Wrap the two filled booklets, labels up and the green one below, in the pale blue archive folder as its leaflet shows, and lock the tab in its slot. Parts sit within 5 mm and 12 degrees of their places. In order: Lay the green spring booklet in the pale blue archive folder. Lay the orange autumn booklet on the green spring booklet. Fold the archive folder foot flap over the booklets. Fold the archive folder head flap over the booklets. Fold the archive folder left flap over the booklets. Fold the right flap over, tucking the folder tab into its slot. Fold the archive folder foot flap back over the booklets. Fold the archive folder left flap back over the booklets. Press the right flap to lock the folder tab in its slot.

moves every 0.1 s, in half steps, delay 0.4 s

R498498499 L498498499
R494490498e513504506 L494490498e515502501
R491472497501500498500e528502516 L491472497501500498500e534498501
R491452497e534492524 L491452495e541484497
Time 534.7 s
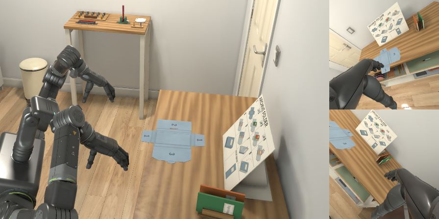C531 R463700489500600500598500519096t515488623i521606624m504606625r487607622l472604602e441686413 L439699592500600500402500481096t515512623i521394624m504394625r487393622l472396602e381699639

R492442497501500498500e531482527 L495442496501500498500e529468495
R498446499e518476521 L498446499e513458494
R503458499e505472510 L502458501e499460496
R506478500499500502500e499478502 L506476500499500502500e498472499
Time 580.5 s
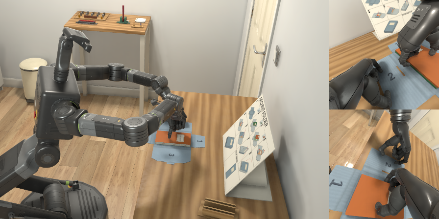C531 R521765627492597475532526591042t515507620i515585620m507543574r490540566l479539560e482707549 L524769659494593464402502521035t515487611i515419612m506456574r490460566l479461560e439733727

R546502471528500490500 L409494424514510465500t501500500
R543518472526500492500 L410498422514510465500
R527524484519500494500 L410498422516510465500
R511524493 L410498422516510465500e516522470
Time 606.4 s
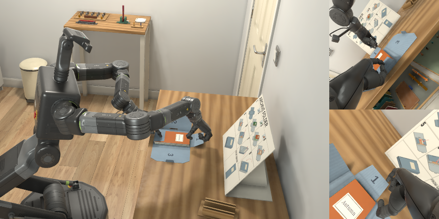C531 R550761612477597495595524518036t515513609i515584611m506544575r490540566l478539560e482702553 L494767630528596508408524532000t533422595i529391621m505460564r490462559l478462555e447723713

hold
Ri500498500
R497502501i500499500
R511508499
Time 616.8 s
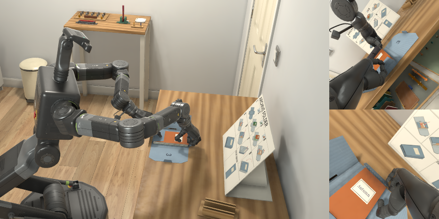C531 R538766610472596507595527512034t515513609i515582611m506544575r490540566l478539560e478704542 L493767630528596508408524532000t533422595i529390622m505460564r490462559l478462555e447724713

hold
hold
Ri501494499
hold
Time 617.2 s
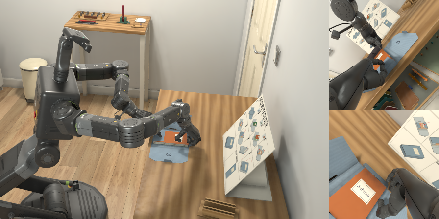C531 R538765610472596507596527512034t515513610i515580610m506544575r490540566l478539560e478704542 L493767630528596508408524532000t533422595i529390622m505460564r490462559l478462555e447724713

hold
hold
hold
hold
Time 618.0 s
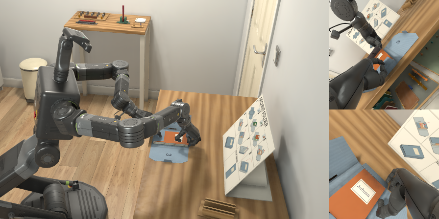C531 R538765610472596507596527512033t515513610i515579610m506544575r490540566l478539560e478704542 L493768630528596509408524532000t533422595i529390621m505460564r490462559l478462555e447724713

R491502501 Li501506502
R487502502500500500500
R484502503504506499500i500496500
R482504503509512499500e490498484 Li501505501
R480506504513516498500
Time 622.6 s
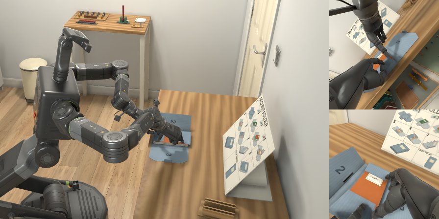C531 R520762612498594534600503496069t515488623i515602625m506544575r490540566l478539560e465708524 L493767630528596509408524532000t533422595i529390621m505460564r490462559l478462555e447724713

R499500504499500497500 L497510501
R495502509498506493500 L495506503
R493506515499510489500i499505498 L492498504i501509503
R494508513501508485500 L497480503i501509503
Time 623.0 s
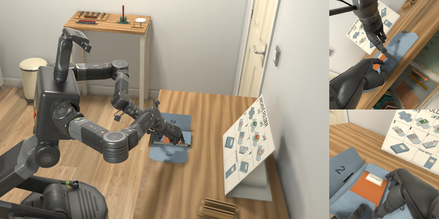C531 R520762612498594534600503496071t515488623i516605624m506544575r490540566l478539560e465708524 L493767630528596509408524532000t533422595i529390621m505460564r490462559l478462555e447724713

R496508507501504485500 L498462512e499468504
R495510503499500491500 L495442540503502503500
Rt501502501i500499500 L489434572504502499500i499496499
Rt501503501i500498501 L484440598504502499500i499493498
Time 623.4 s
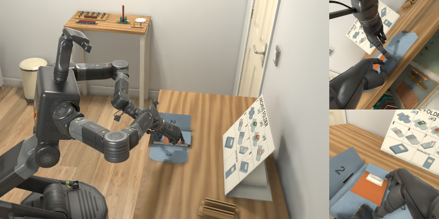C531 R520763613504594534600498492072t515487623i515606624m506544575r490540566l478539560e467708525 L493767630527596509408523532000t533422595i529391621m505460564r490462559l478462555e447723713

Ri500498501 L486452607504500499500i499493498e450472589
L493464611e441478590
Rt502503501 L501474612e432488589
Rt502504501 L506494609497502501500e427508585
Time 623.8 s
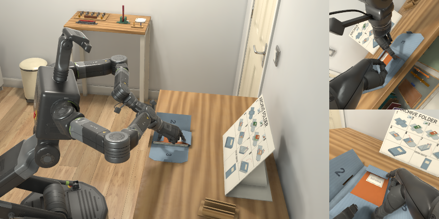C531 R521763613509594534599494491075t515486622i515608623m506544575r490540566l478539560e466708525 L492758637526596511408521533000t533422595i529397624m505460564r490462559l478462555e445717719

L507512599492504504500e429522575
L505536567488502504500e446534554
R496512501499502496500 L503546530485502506500
Rt502505501 L499544489479504508500
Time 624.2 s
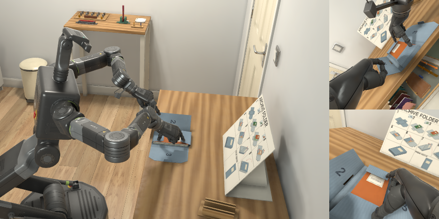C531 R520763614508594534600495492073t514486622i515606624m506544575r490540566l478539560e466708525 L491750661526596512408521533000t533422595i528390622m505460564r490462559l478462555e430713741

Rt503505501 L497536463474506508500
L496536442469508511500
L496538435469508511500
L493534445472506510500
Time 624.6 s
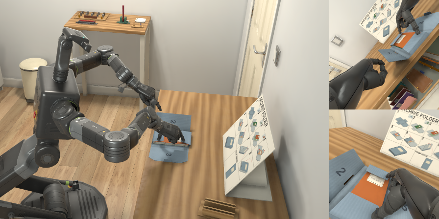C531 R520763614508594534600495492073t514487622i515606624m506544575r490540566l478539560e466708525 L492756672524597505408521534000t533422595i528390622m505460564r490462559l478462555e423718748

L490526459476504509500
L491512476484502505500
L493500483
L492492485i501499499
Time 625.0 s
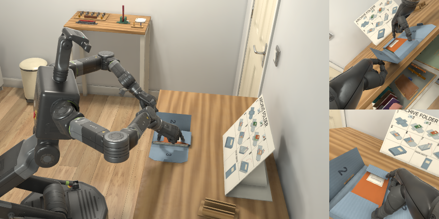C531 R520763613508594534600495492072t515488622i515606624m506544575r490540566l478539560e466708525 L491765660516597484408521534000t533422595i528390622m505460564r490462559l478462555e424729746

L491488482503500499500
L492488480507500498500
L492488479509500497500i502500500e523484480
L493492477512498496500i503500500e527484477
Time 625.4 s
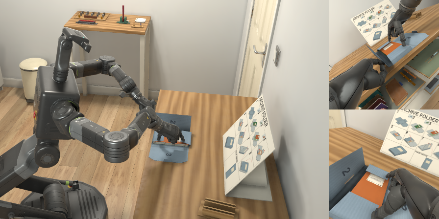C531 R520763613507594534600495492072t515487622i515606624m506544575r490540566l478539560e466708525 L490767655512596474408521533000t533422595i528390622m505460564r490462559l478462555e424732746

Ri500499500 L493496477512498496500e525486477
L494498485
hold
hold
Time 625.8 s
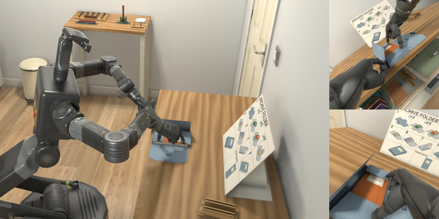C531 R520763613508594534600495492072t515487622i515606624m506544575r490540566l478539560e466708525 L489765651514597478408521533000t533422595i527390621m505460564r490462559l478462555e428730743

hold
L499500502
hold
Li500501500
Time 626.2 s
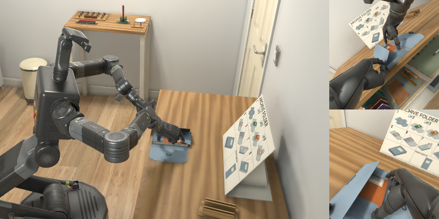C531 R520763613508594534600495492072t515487622i515605624m506544575r490540566l478539560e466708525 L488765648516597483408521533000t533422595i529390621m505460564r490462559l478462555e431728740

Ri500501500 L499498508498502499500
R497514503499502497500 L501500522493502502500i500501501
R496516505 L505502535488502504500
Ri500499500 L510506541485502506500
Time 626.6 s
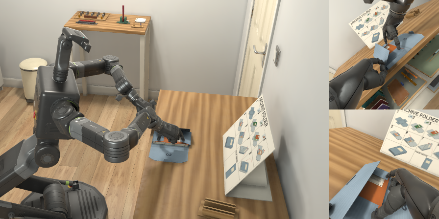C531 R520763613508594534600495492072t515487622i515605623m506544575r490540566l478539560e466708525 L488765648516597483408521533000t533422595i530390621m505460564r490462559l478462555e431729740

L512512540486504504500
L513520532488504504500
Rt503504501 L512526521491502503500
L505528504i499499499
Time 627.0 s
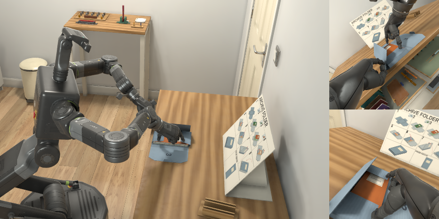C531 R520763613507594534600496492073t515487622i515607623m506544575r490540566l478539560e466708525 L489765651514597479408521534000t533422595i529390621m505460564r490462559l478462555e428729743

Ri500499501 L501522490
L499510478
Rt504504501 L497502478
L497496484
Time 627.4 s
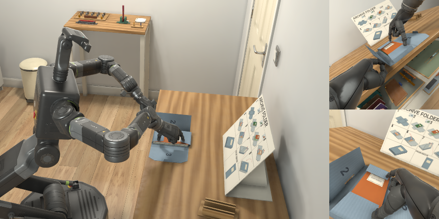C531 R520763614506594534600496492072t514488622i515606623m506544575r490540566l478539560e466708525 L491769657511595471408521534000t533422595i529391622m505460564r490462559l478462555e422732747

L496492492
L497492495i503500500
L497490495
L497490495503502499500i504499500
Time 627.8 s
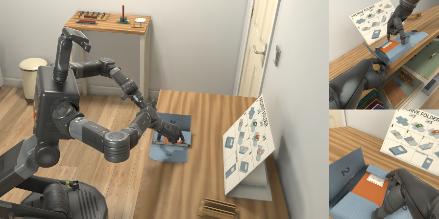C531 R520763614506594534600496492072t515488622i515605624m506544575r490540566l478539560e466708525 L491772654511595471408521533000t533422595i527390621m505460564r490462559l478462555e424735745

Ri501499500 L496490494505502497500
Rt505504501 L496490492505502497500i505498500
Ri500499500 L497492491
L496494492503502499500i506498499
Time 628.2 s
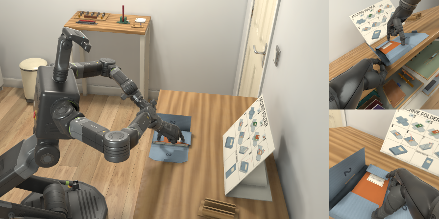C531 R520763614506594534600496492072t514488622i515605624m506544575r490540566l478539560e466708525 L491771653511595471408521533000t533422595i526391622m505460564r490462559l478462555e424735745

Ri499501500 Li506500499
L497498495i506500499
Li506498498
Rt505504501
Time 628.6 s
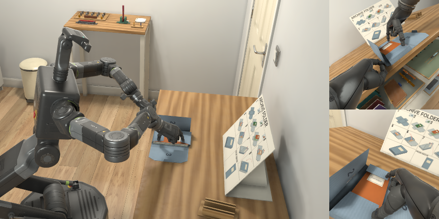C531 R520763614506594534600496492071t515488622i516605624m506544575r490540566l478539560e466708525 L491770653512596473408521533000t533422595i526392623m505460564r490462559l478462555e425734744

Li506498499
hold
hold
L496500492
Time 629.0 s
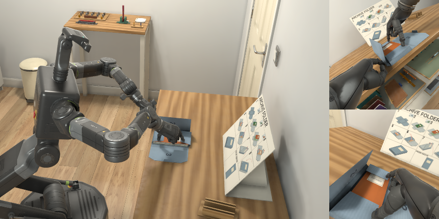C531 R520763614506594534600496492072t515488622i515606624m506544575r490540566l478539560e466708525 L491769653513596474408521533000t533422595i529391621m505460564r490462559l478462555e426734744

Rt505504501 L496500486504502501500i502500500
L496498482506500500500
L496500482509500499500i501501501e520488484
L493500483511500497500i500502501
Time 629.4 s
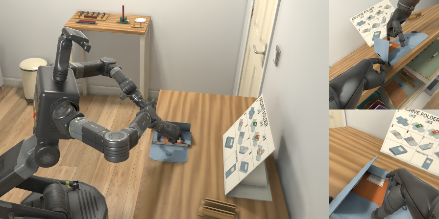C531 R520763614506594534600496492072t515488622i515606624m506544575r490540566l478539560e466708525 L491769652513596474408521533000t533422595i531389621m505460564r490462559l478462555e426734744

Rt505504501 L491502482514500496500i500502501
L487498487513500498500i501500500
L484494497511500499500i503501500
L484488499508502501500i504503501
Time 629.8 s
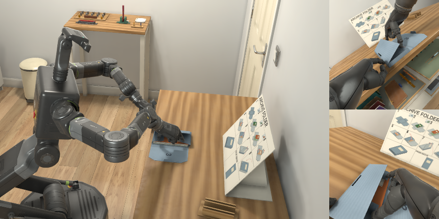C531 R520763614506594534600496492072t515488622i515606624m506544575r490540566l478539560e466708525 L491769650514596476408521533000t533422595i531388621m505460564r490462559l478462555e428733742

L484484497509502499500i504504501
L488484492509500497500
L491488491511500497500
L494494487509500497500
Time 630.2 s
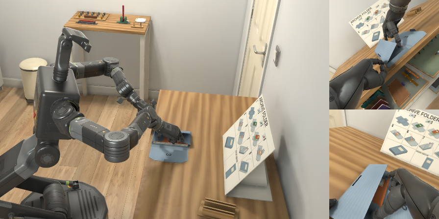C531 R520763614506594534600496492072t516488622i515606624m506544575r490540566l478539560e466708525 L490768649517597484408521532000t533422595i527387621m505460564r490462559l478462555e431731739

L496498486507500498500
Rt503504501 L497504489i500501500
L499508491i499500500
R497508501498502499500 L497514495
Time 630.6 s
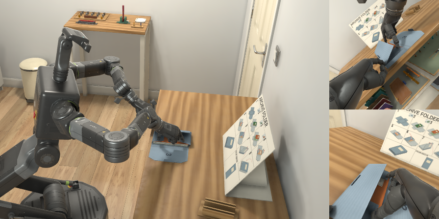C531 R520763613506594534600496492072t516488622i515606624m506544575r490540566l478539560e466708525 L488766648519598490408521533000t533422595i531391622m505460564r490462559l478462555e433729738

R497498501499502504500 L497518497
R499494502501502504500t502504501 L498516499
L497514501502500501500
Rt497498500 Li499502501
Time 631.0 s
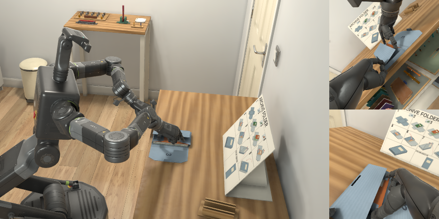C531 R520763613506594534600496492072t516488622i515606624m506544575r490540566l478539560e466708525 L487766645520598492408521534000t533422595i530391621m505460564r490462559l478462555e435729735

Rt497497500
Rt497497500
Li499503501
Rt499504501i500499500 Li499504502
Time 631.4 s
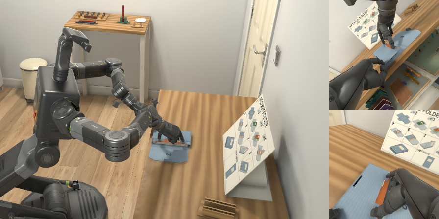C531 R520763614503594534600500492068t519492623i515606624m506544575r490540566l478539560e467708525 L487768645521597492409523534000t533422595i530389620m505460564r490462559l478462555e435730735

R497490495498498499500t500511501i500494502
R498480487496492501500i500489502
R499470472494482500500t500510500i500485499 Li499505502
R497466457492472499500t500509496i500488496
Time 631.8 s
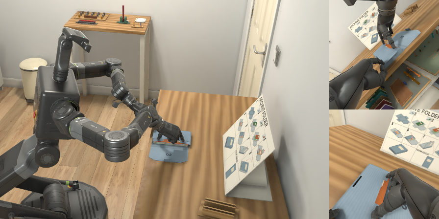C531 R520762614504594534600499491071t515488623i515606624m506544575r490540566l478539560e466708525 L487768645522597492409523534000t533422595i529388620m505460564r490462559l478462555e435730735

R495468446488466498500t500511490i500491491
R494476441485462499500t501512483i501490484 Li500505502
R493490451488460498500t501509486i501491486 Li500506502
R488502466491458495500t500504492i500497493
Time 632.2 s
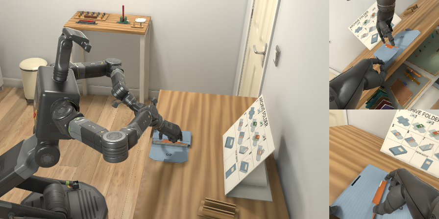C531 R520760611502595532600499497054t515500624i515593626m506544575r490540566l478539560e464708523 L487768645522597492409524534000t533422595i529388621m505460564r490462559l478462555e435730735

R484508480494458492500t499501499i499501500
R483508482494458492500t500505499i501496499m500500498r500500499l501500499
R483508482494458492500t499500500i500500499m500500499r499500500l501500500
R481510481492458491500t500504499i500496499m500500499r500500499l500500499
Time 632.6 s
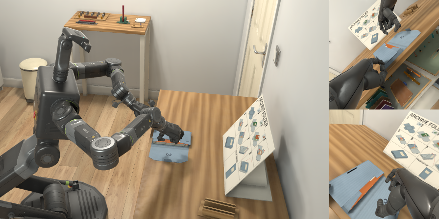C531 R518755600496597524598499521031t516515609i516578610m506544575r490540566l478539560e456710515 L487768645522597492409524534000t533422595i529389621m505460564r490462559l478462555e435730735

R480510483492458491500t500499500i500501500m500500501r500500501l500500501 Li499506503
R482510484494458492500
R483510482494458492500 Li499507503
R482510479494458492500 Li499506502
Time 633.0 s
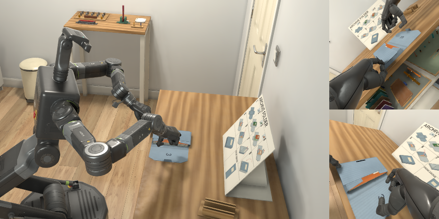C531 R515757595495598518586495551028t516518607i516577608m506544573r490540566l479539559e449714510 L487768645522597492409524534000t533422595i529389621m505460564r490462559l478462555e435730735

R481510481494460492500 Li499507502
R483510482494460492500 Li500506502
R483510482494458492500 Li500507502
R480510483494458492500
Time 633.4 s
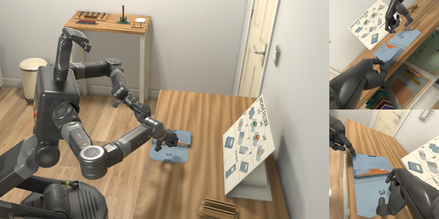C531 R512760592496599513571493571028t516517607i516577608m506544574r490540566l479539560e447715509 L487767645522597492409524534000t533422595i529389621m505460564r490462559l478462555e435730735

R482518484494462494500 Li499507502
R484526484494466494500
R489532490495476496500
R493530496
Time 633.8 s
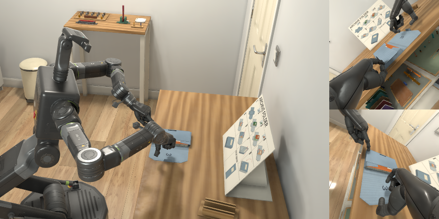C531 R508762587499600508545493589028t516517607i516577608m506544574r490540566l479539560e444717508 L487767645522597492409524534000t533422595i529390621m505460564r490462559l478462555e435730735

R497522501
Li499508503
hold
hold
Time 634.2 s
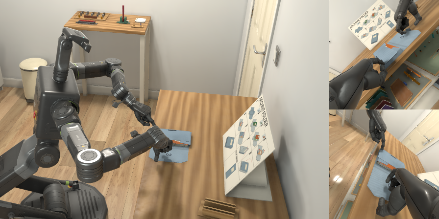C531 R506767584501600505526495596028t516517607i516577608m506544574r490540566l479539560e444717508 L487768645522597492409524534000t533422595i529390621m505460564r490462559l478462555e435730735

hold
Li499508503
hold
R499496502
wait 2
Li499509503
hold
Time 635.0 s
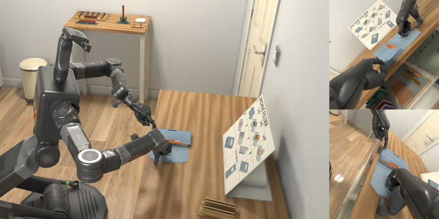C531 R506770585501600505526495596028t516517607i516577608m506544574r490540566l479539560e444717508 L487767645522597492409524534000t533422595i529390621m505460564r490462559l478462555e435730735

R497500501
R499508504
R497512509
R499508516
R499500521
Re508492503
R499496508
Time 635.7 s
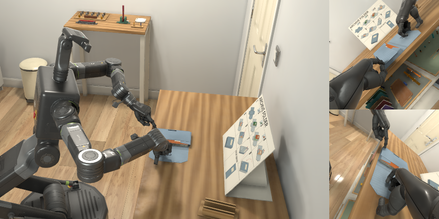C531 R506770585501600505526495596028t516517607i516577608m506544574r490540566l479539560e445717508 L487767645522597492409524534000t533422595i529390621m505460564r490462559l478462555e435730735

R498492506 L499510504
R498486506t500501499
R500474506
R499464508t501502498
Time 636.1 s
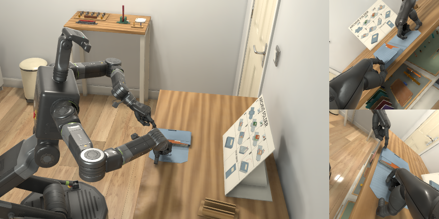C531 R506771587501600504526496596029t515516607i516577608m506544574r490540566l479539560e446717509 L487767645522597492409524534000t533422595i528390621m505460564r490462559l478462555e435730735

R500454513
R498452518t501503498
R500450525
R499458523503500497500
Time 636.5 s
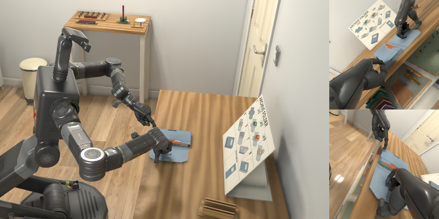C531 R506769587501600504526496596030t515515608i516577608m506544574r490540566l479539560e446716509 L487767645522597492409524534000t533422595i529390621m505460564r490462559l478462555e434730735

R498480506508502490500
R496502488511502480500t501502499 Li501508503
R495514477514502477500
R495518477515504475500
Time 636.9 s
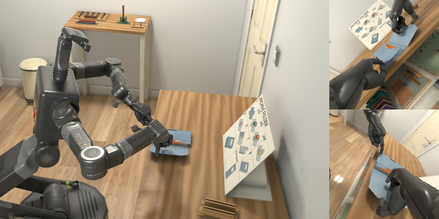C531 R506761590501600504526495596029t515517607i516577608m506544574r490540566l479539560e448715510 L487767645522597492409524534000t533422595i528390621m505460564r490462559l478462555e434730735

R496526482514504477500t500498501
R496534488514504477500e451524484
R497538491514504477500e456524487
R499534491513504479500e461520489 Li501508502
